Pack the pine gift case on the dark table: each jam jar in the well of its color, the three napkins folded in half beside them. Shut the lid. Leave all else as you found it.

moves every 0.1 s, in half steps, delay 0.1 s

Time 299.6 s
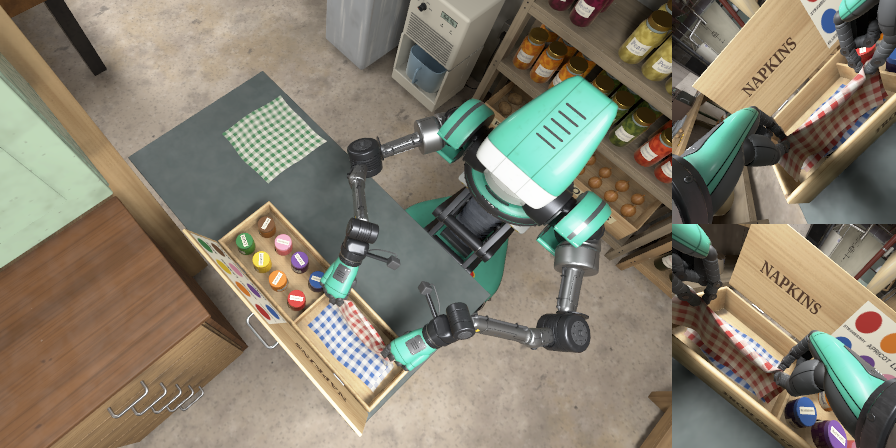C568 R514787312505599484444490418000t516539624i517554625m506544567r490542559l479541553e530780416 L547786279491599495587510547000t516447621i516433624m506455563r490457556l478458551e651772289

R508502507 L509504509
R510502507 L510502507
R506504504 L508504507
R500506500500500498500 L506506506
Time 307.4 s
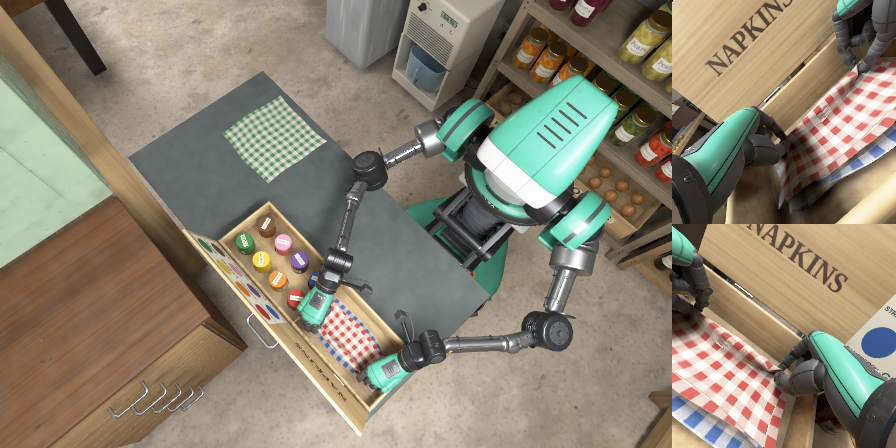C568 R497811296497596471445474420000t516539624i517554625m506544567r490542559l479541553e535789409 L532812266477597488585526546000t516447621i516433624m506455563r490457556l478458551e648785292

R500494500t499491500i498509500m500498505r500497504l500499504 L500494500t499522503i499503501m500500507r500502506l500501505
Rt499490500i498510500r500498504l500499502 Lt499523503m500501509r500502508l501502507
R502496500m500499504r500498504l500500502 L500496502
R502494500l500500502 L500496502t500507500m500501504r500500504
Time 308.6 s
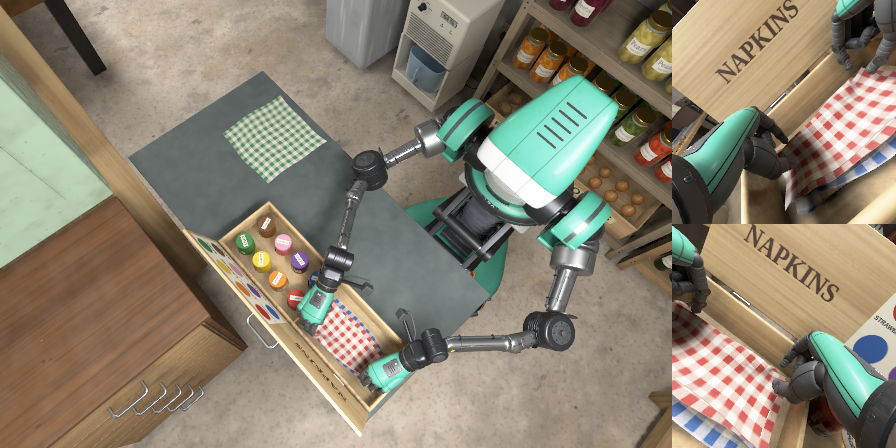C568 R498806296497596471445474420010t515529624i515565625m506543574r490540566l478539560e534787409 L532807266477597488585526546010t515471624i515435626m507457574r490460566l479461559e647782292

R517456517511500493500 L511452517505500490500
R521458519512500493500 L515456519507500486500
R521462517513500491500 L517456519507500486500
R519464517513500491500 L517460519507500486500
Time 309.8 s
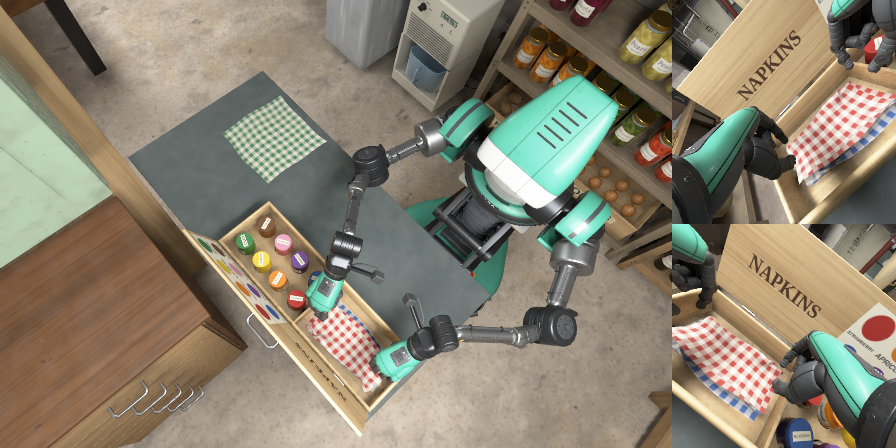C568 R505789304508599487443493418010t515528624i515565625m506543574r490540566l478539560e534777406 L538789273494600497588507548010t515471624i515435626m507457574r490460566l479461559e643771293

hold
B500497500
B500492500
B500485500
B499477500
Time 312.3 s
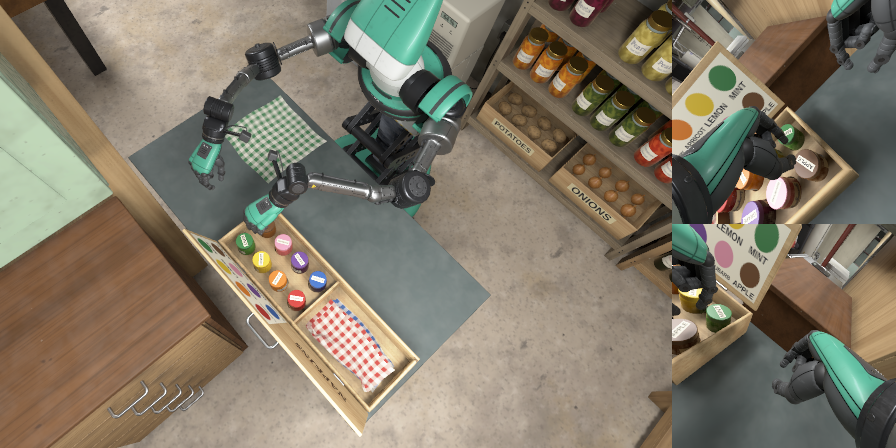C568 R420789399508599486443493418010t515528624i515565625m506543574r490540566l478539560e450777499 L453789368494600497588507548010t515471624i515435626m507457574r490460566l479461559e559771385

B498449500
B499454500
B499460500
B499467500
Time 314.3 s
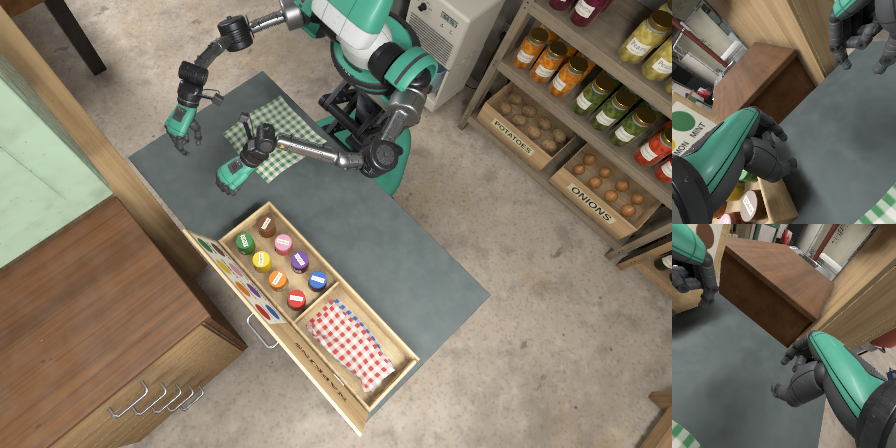C568 R402790427507599485442492419020t515522624i515571625m506543574r490540566l478539560e425779529 L434789396493600497587508549019t515477624i515429626m507456574r490460566l479461559e538773410

R548508555498506502500 L547508551502494506500
R556508562498506502500 L554510558504494506500
R562508566498506502500 L558510562504494504500e551512485
R562510568498508502500e492514564 L560510564504492504500e549508489
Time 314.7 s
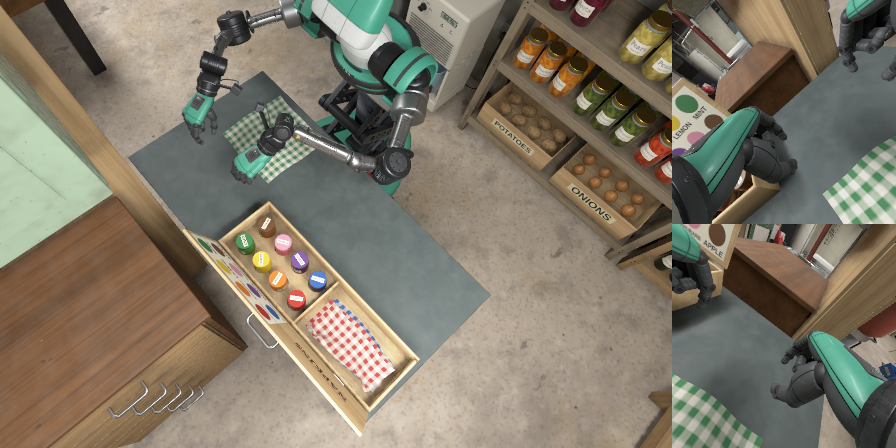C568 R412791439504598483439489422021t515522624i515572625m506543574r490540566l478539560e422785540 L444791407488599498584511553021t515478624i515428626m507456574r490460566l479461559e548777407

R562510568498508502500e494508562 L560510564504492504500e547510491
R562508568498506500500 L558510564504494506500e542510495
R562512570500506500500 L558512564504494506500e540510495
R562510568498508502500 L558510564504492506500
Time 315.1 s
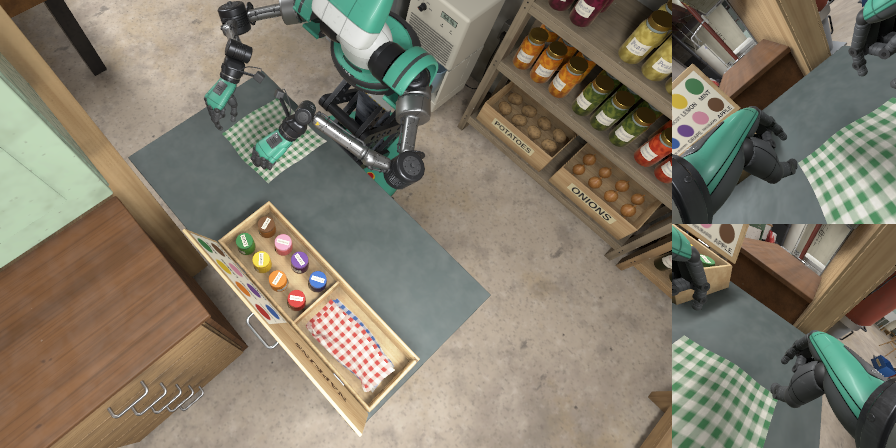C568 R423793451501598480435486425021t515522624i515572625m506543574r490540566l478539560e421787554 L455793419484599498581514557021t515478624i515428626m507456574r490460566l479461559e558779405

R562512568498508502500 L558514564504492504500
R560516566498506502500 L556518562502494504500
R556526562500506502500 L554528560502494504500
R543540549 L541542547
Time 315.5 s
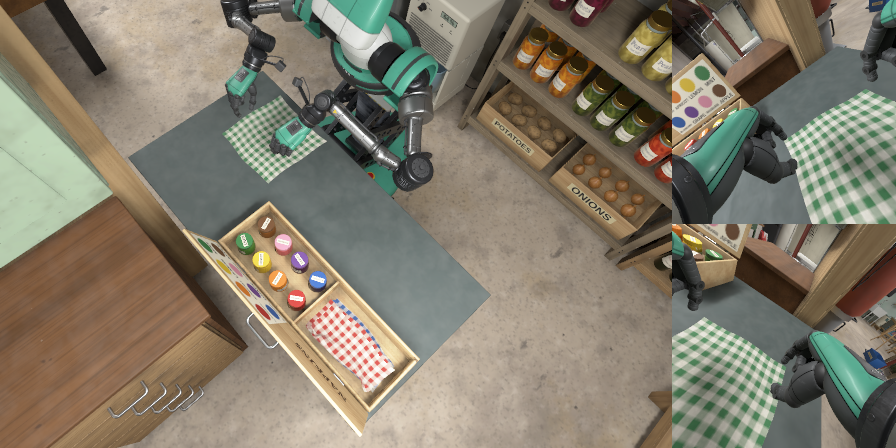C568 R438797468498597478431482430021t515522624i515572625m506543574r490540566l478539560e421789565 L468797434478598499576518562021t515478624i515428626m507456574r490460566l479461559e565781404

R528550532502504500500 L528552530502498500500
R513536515 L515550519e516514503
L509540511
L506522504
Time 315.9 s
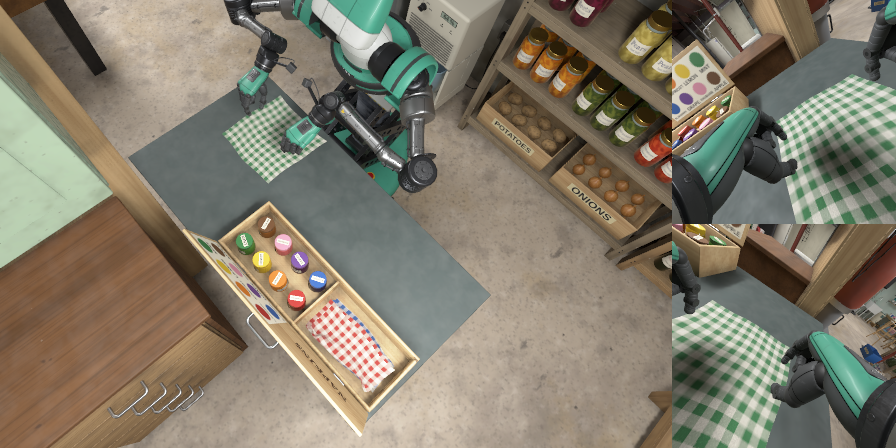C568 R443804473497598478429482431021t515522624i515572625m506543574r490540566l478539560e423791572 L474806440478597499575518563021t515478624i515428626m507456574r490460566l479461559e569785405

L502508502
hold
hold
R498500498 L498498498
R496500494 L496498494 B497499500
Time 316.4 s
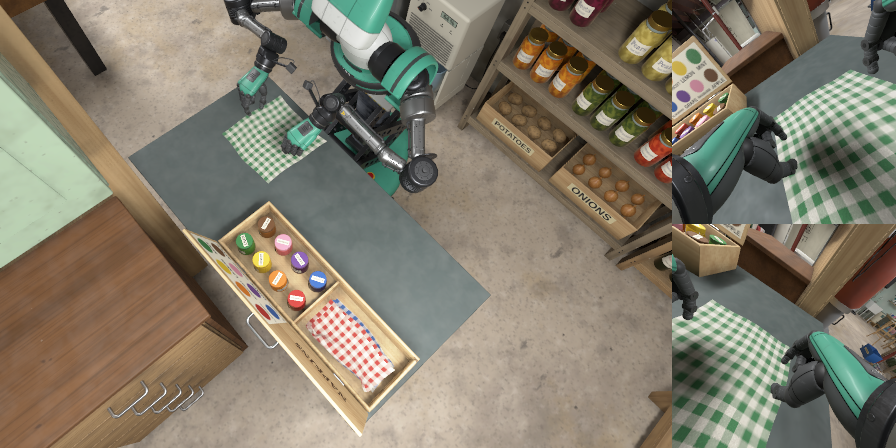C568 R443805473497598479429483431021t515522624i515572625m506543574r490540566l478539560e423791572 L474809440478598499575518563021t515478624i515428626m507456574r490460566l479461559e570786405

R493500488 L493498489 B494498500
R491498485 L491498485 B490497500
R489496483 L489498481 B488497500
R487498479 L487500479 B487497500
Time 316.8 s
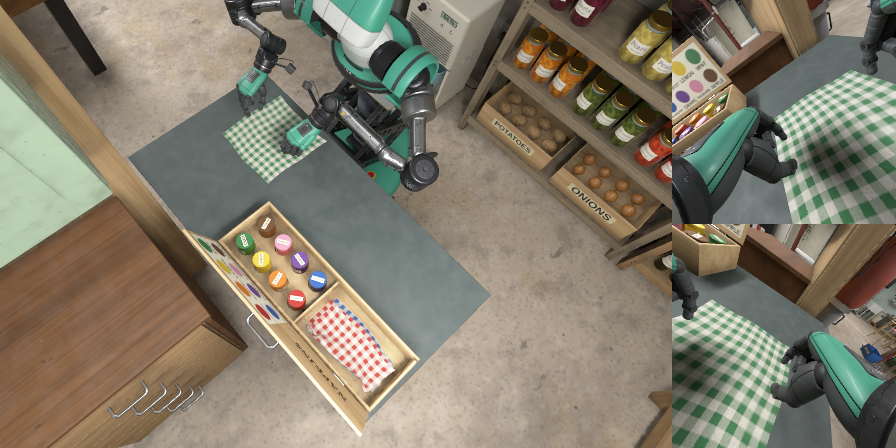C568 R442805473497598479429483431021t515522624i515572625m506543574r490540566l478539560e424792572 L474809440478598500575517563021t515478624i515428626m507456574r490460566l479461559e572786407

R487498477 L487498477 B487497500
R485500477e497496486 L485500477 B487497500
R487500479 L487500479 B488497500
R491498483 L489498483 B490497500
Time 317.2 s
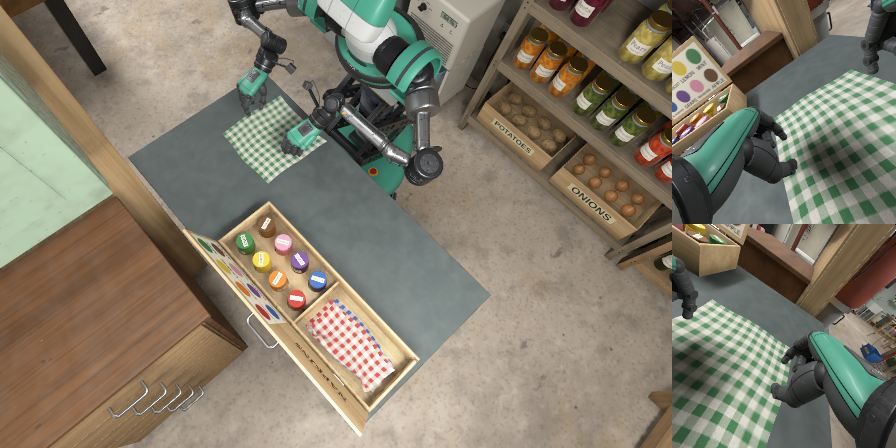C568 R442805473497598479429483431021t515522624i515572625m506543574r490540566l478539560e427792573 L474809440478598500575517563021t515478624i515428626m507456574r490460566l479461559e575786412

R493500488 L493498488 B492498500
R494500494 L494500494
hold
hold
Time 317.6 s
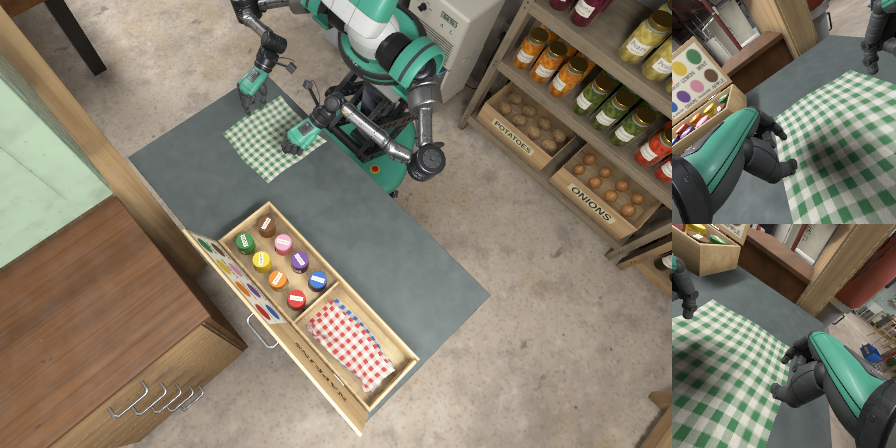C568 R443805474497598479429483431021t515522624i515572625m506543574r490540566l478539560e429792574 L474809440478598499575517563021t515478624i515428626m507456574r490460566l479461559e577786415

hold
hold
hold
R502504502 L502502500
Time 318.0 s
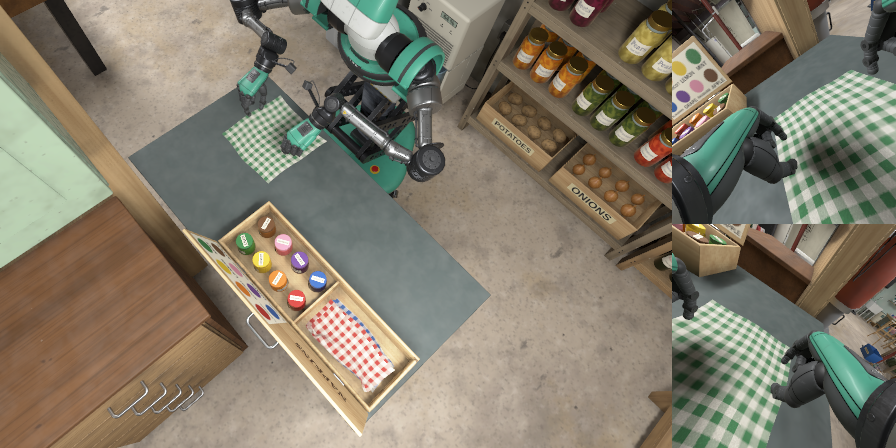C568 R443805473497598479429483431021t515522624i515572625m506543574r490540566l478539560e428792574 L474809440478598499575517563021t515478624i515428626m507456574r490460566l479461559e577786415

R502510502 L500504500
R504514504 L502506500
R506518506 L502508502
R506522506 L502510502
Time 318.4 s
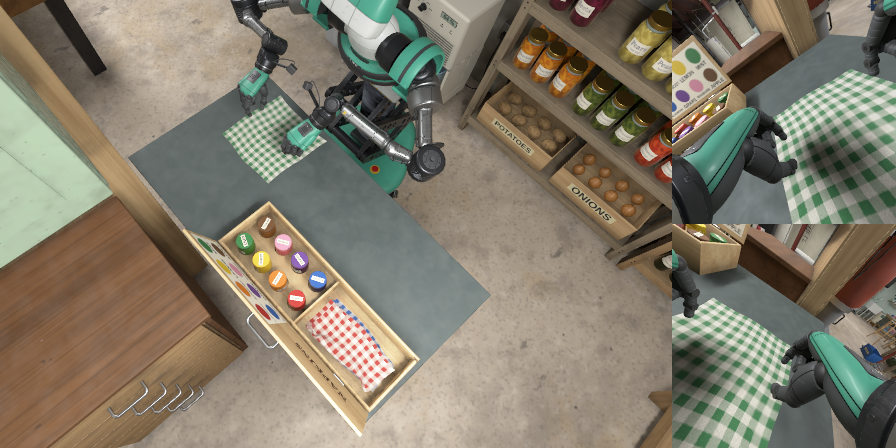C568 R443806474497598479429483431021t515522624i515572625m506543574r490540566l478539560e429793575 L474810440478598500575517563021t515478624i515428626m507456574r490460566l479461559e577786415

R506522506 L502510502
R506522506 L502510500
R506520506 L502510500
R504514504 L502506500
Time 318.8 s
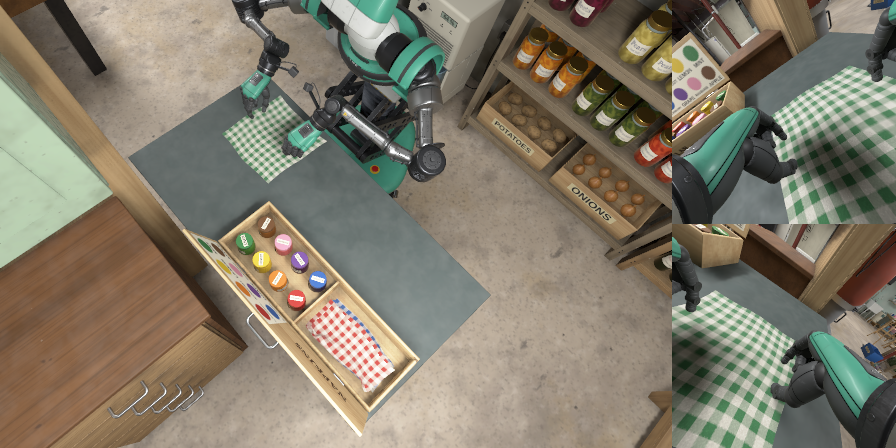C568 R444811475497598479429483431021t515522624i515572625m506543574r490540566l478539560e430794577 L474812440478598500575517563021t515478624i515428626m507456574r490460566l479461559e578787415

R502510504 L502504500
R502504502
hold
hold
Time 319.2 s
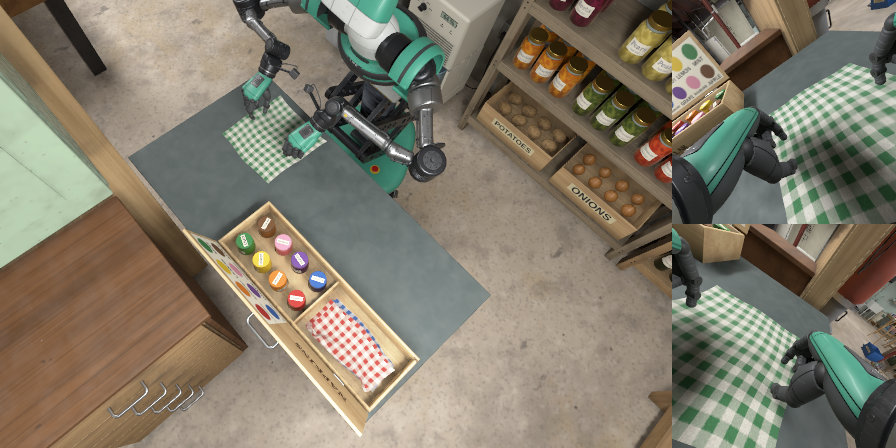C568 R445814476497598479429483431021t515522624i515572625m506543574r490540566l478539560e430795579 L475813440478598499575517563021t515478624i515428626m507456574r490460566l479461559e578788416

hold
R500500500
L500502502
R500502500
R500504500 L500502500
L500502500
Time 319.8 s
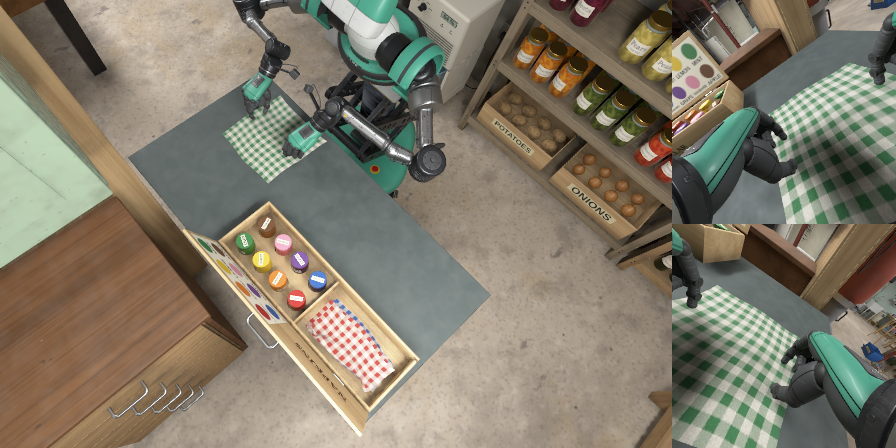C568 R445814476497598478429483431021t515522624i515572625m506543574r490540566l478539560e430795579 L475814441478598499575517563021t515478624i515428626m507456574r490460566l479461559e578788416

R500502500 L502504500
R498502500 L500504500
R496504496 L496504496
R492504493 L492504493
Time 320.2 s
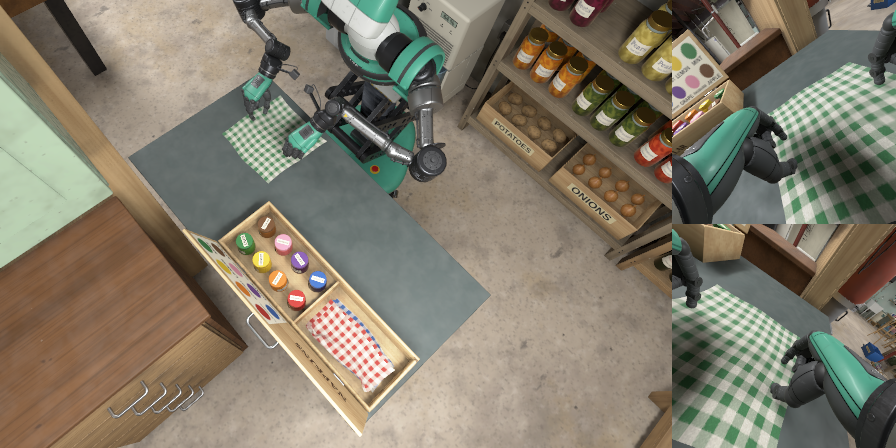C568 R445814476497598478429483431021t515521624i515572625m506543574r490540566l478539560e430795579 L475814440478597499575518563020t515478624i515428626m507456574r490460566l479461559e578788416

R491504491 L491504491t500501501
R489504491 L489504489500498500500
R487504489t500504500 L489504489t500497500
R487502489t500505500 L489504489
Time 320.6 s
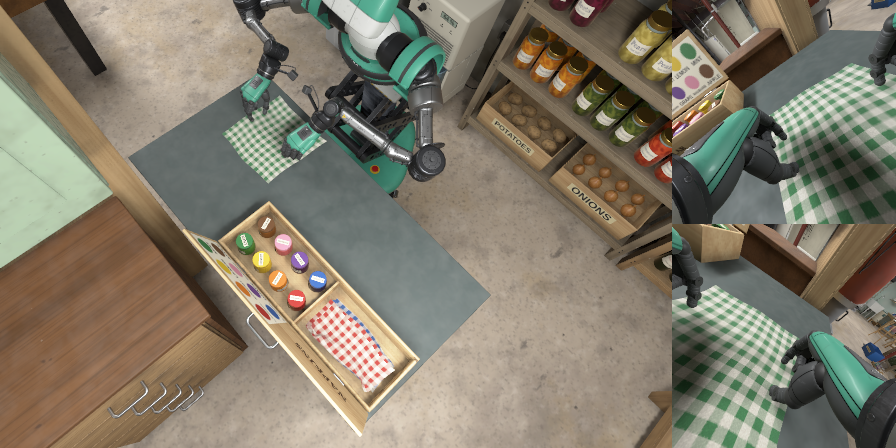C568 R444814475497598479429483431025t515518624i515572625m506543574r490540566l478539560e430795578 L474814439478598500575517564026t515483625i515428626m507456574r490460566l479461559e577788416

R489502489t500506500 L487504489t500492499
R489502489t500506500 L489504489t500492499
R491502491 L491502489t500493499
R491502491t500505500 L491500489
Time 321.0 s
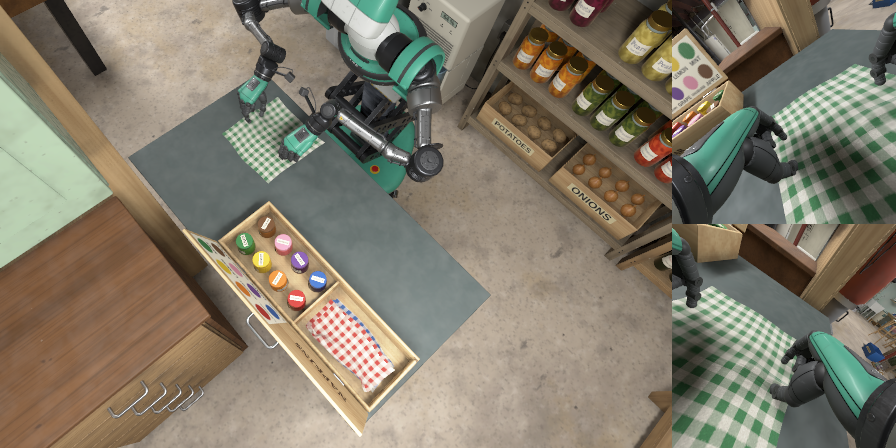C568 R442814473497598479429483431022t515521625i515572625m506543574r490540566l478539560e430796577 L472814438478598500575517564023t515480625i515428626m507456574r490460566l479461559e576788416

R491502491 L491500491t500496500
R492502493 L492500493t500499500
Lt500501500
Rt498500499
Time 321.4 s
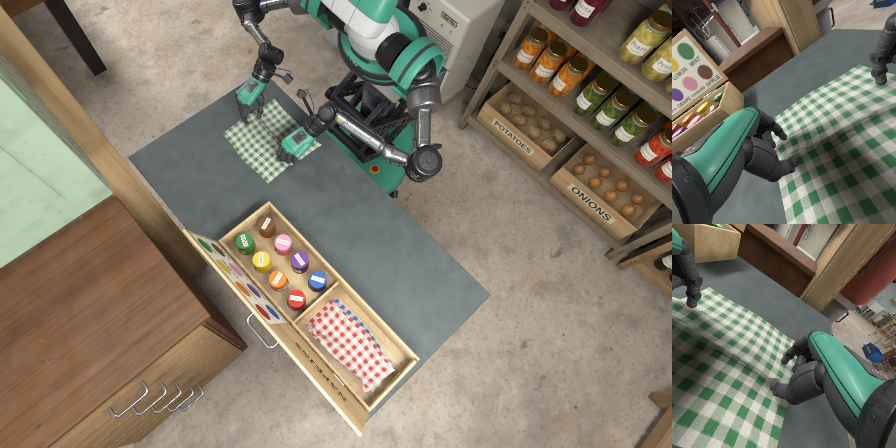C568 R440814471497598479429483431017t516525625i515572625m506543574r490540566l478539560e430796576 L470814436478598499575517564018t515475624i515428626m507456574r490460566l479461559e575788416

R498500500t498498499
Rt498497500 Lt500502500
Rt499497500
Rt499497500
Rt499497500 Lt499502501
hold
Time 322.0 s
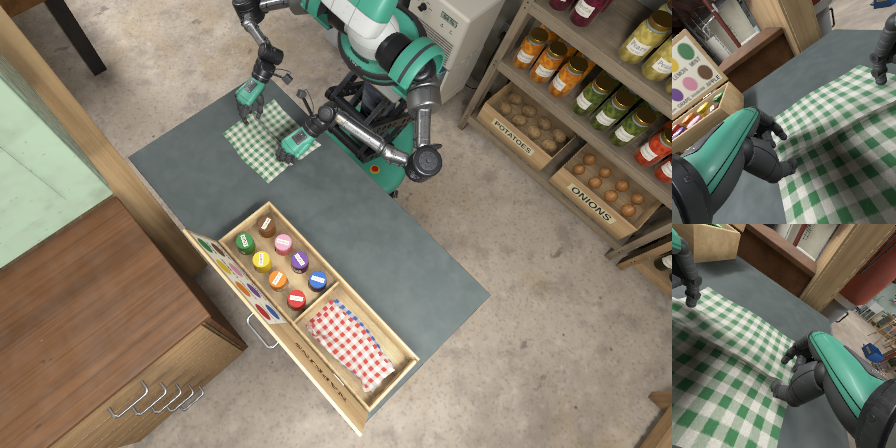C568 R440814471497598479429483431020t514523624i515572625m506543574r490540566l478539560e430796576 L470814436478598499575517564020t515477624i515428626m507456574r490460566l479461559e575788416

Rt500498501
hold
Rt500498501 L500502500t499503500
hold
L496504498
Rt500497500 L494502496t499503500
L492502493t500503500
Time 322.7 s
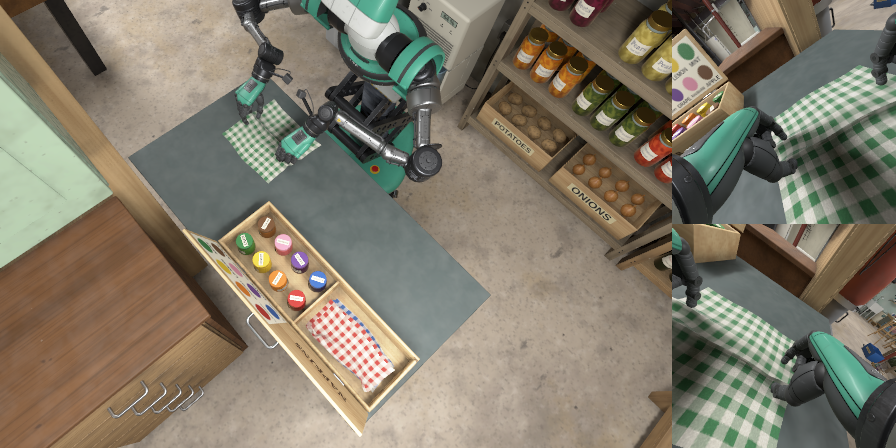C568 R440814471497598478429483431020t514522625i515572625m506543574r490540566l478539560e430796576 L469814436478598499575517564021t515478624i515428626m507456574r490460566l479461559e575788416

Rt501497500 L493504491
L493504491t500499500
L493504491
Lt500495500
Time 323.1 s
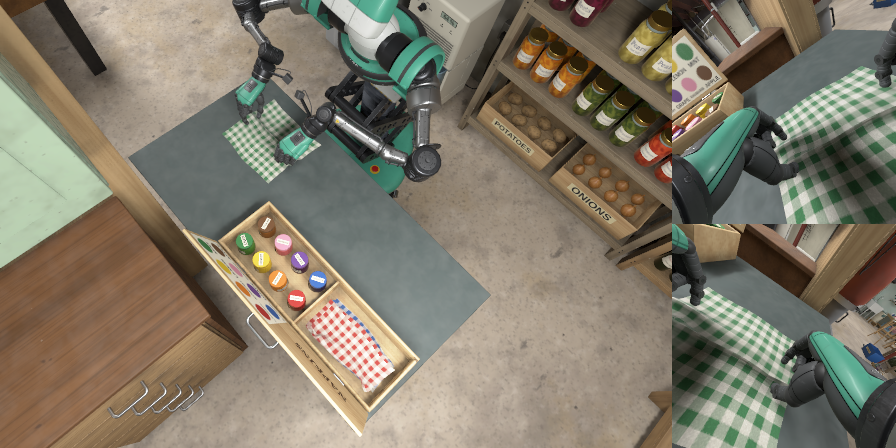C568 R440814471497598478429483431021t515522624i515572625m506543574r490540566l478539560e430796576 L468814435478598500575517564026t515484625i515428626m507456574r490460566l479461559e574788416

L496504496t500493500
Lt500492500
Lt500491499
Lt500491499
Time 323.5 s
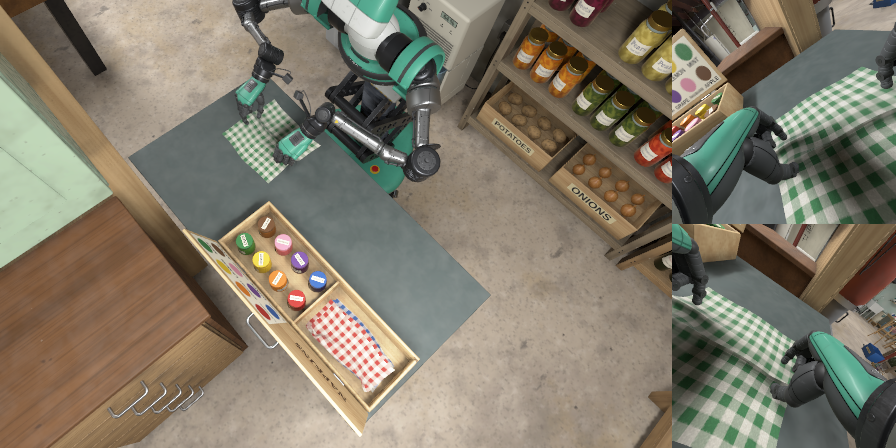C568 R440814471497598479429483431021t515521624i515572625m506543574r490540566l478539560e430796576 L468814434478598500575517564025t515483625i515428626m507456574r490460566l479461559e574788416

hold
hold
hold
hold
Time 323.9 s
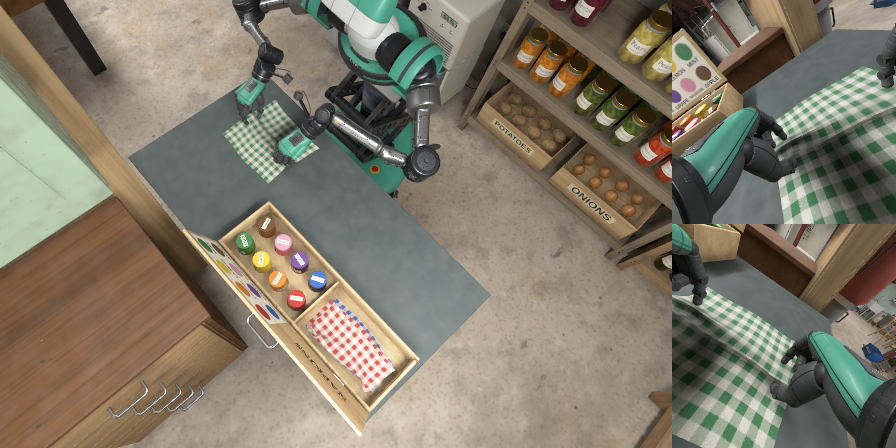C568 R440814471497598479429483431021t515521624i515572625m506543574r490540566l478539560e430796576 L467814434478598500575517564018t515476624i515428626m507456574r490460566l479461559e574789416

hold
Lt499500500
Rt500501500 Lt500498500i500502500
R502500500t500505500i500496500 L502496500t500496500i500506500
R504498502 L504490502
R504496502t500505500 L506488504t500496500i500506500
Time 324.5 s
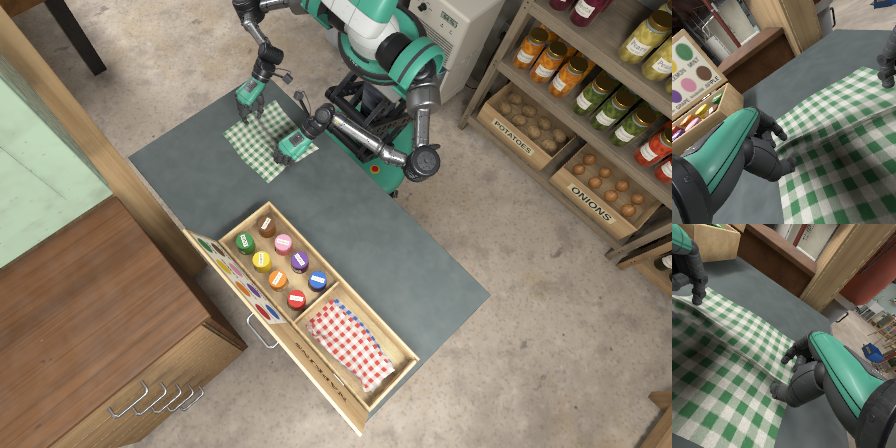C568 R440814471497598479429483431021t515521624i515572625m506543574r490540566l478539560e430796576 L467814434478598500575517564017t515475624i515429626m507456574r490460566l479461559e574789416

R504496504t500504500i500496500 L507486509t500497500i501504499
R504498504500500498500t500504500i500496500 L507490509502502498500t500501500i500502500
R504500504502498494500i500496500 L508496507504502496500t500498499i500504499
R504502502507498490500t500503499 L508502505507500492500t500491497i501510497m500500498r500500498l500500499
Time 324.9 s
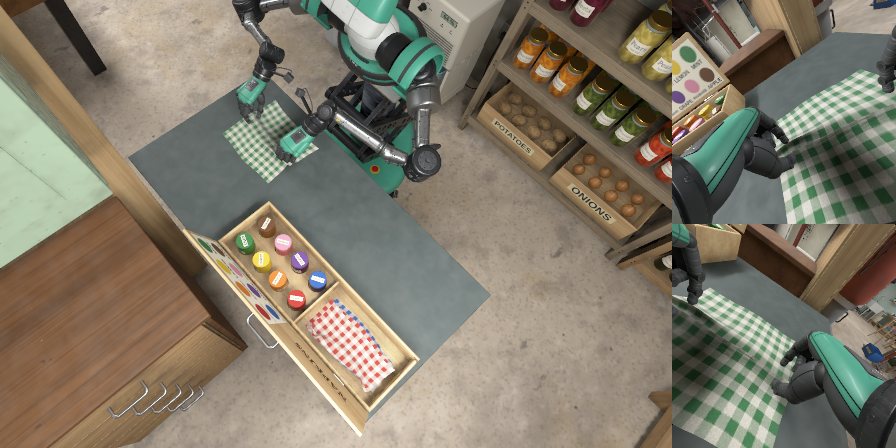C568 R441814472498598479429483431012t515528624i515567625m506543574r490540566l478539560e430796576 L469811435478598500575517564009t516470624i516436625m507456574r490460566l479461559e574788415

R502502502511500489500t499500500i499500500 L506506506509500489500t499500500i500501500m499500500r499500500l500500501
R500502500513500487500t500503499i500497499 L502508504511500487500t500495499i501505499m500500499r500500499l500500499
R500502498511500489500t501510497i502490497m500500498r500500498l501501498 L500510502511500487500t501491498i501508498m500500497r500500497l501500497
R500502498509500491500t501500500i500499500m500500501r499500500l501500500 L498510498509500491500t500503501i499496501m500500501r500500501l501500500
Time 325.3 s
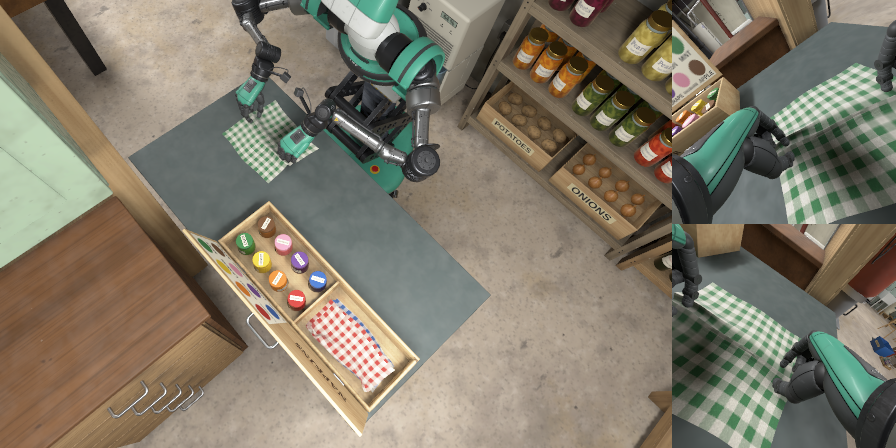C568 R441814473506599485429494430009t515530624i515565625m506543574r490540566l478539560e430795574 L470813437486599506576507564004t515467623i516441624m506456574r490460565l478461559e573787415

R500502500506500494500t501505499i501495499m500500499r500500499l501500499 L498510500506500494500
R500500500504500496500t501509497i501491497m500500497r500500497l500500498 L500506500502500496500m500500502r500500502l500500502
Rt499498501i499501501m500500501r500500501l500500501 L502502500500500498500r500500501l500500501
Rt499493502i499507502l500500501
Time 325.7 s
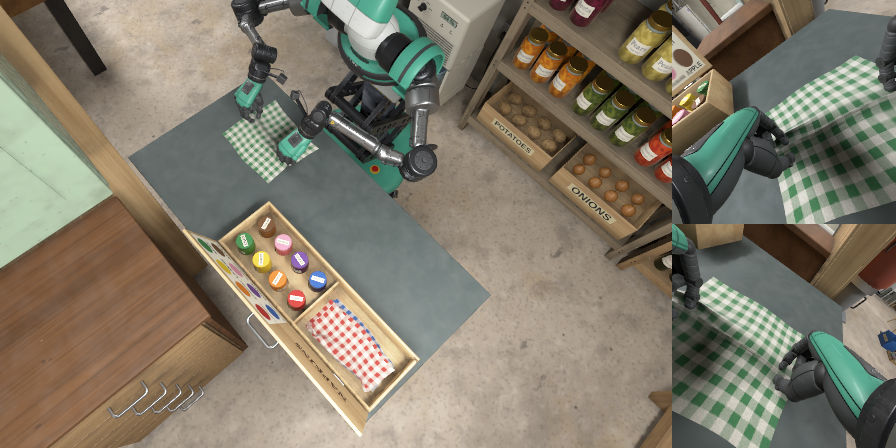C568 R441815473510599490429500430002t516535623i516559624m506543573r490540565l479539559e429795572 L470815437491599511576500565005t515468624i515439625m506456574r490460566l479461559e571788416

Rt498490503i498510503m500500502r500500502
Rt499495501i499505501m500501501r500500501
Ri500501500 L500500500
R500502500 L500502500
